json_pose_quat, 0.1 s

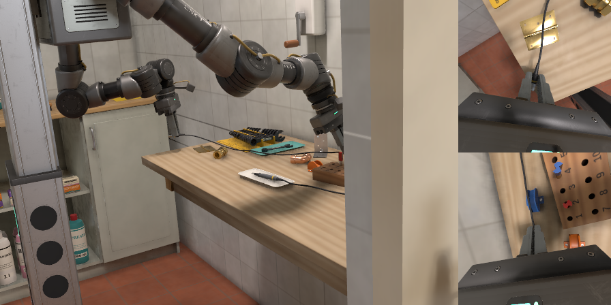R 665 -239 55, 31 -24 -92, -95 -15 -28, 3. L 358 280 65, 13 -7 -99, -58 -81 -2, 13. Base. Camera -196 -1408 443, 39 89 -25, 90 -42 -8
{"right": {"position": [0.665, -0.239, 0.055], "rotation": [0.014, -0.732, 0.651, -0.201], "gripper": 0.003}, "left": {"position": [0.358, 0.280, 0.065], "rotation": [0.014, 0.950, -0.304, 0.073], "gripper": 0.013}, "base": [0.000, 0.000, 0.000]}

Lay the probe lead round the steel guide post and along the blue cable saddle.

{"right": {"position": [0.665, -0.238, 0.029], "rotation": [0.015, -0.732, 0.651, -0.201], "gripper": 0.000}, "left": {"position": [0.343, 0.271, 0.029], "rotation": [0.021, 0.955, -0.288, 0.067], "gripper": 0.000}}
